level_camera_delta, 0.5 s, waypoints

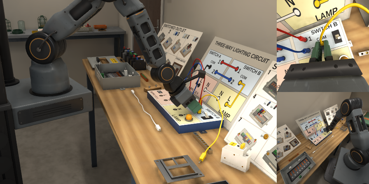R 217 432 1009, 69 72 9, 12 1 -99, 11. Base. Camera 492, 0 35 94, 100 -1 0

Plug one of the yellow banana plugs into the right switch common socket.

R500497500500501501512 B500500500
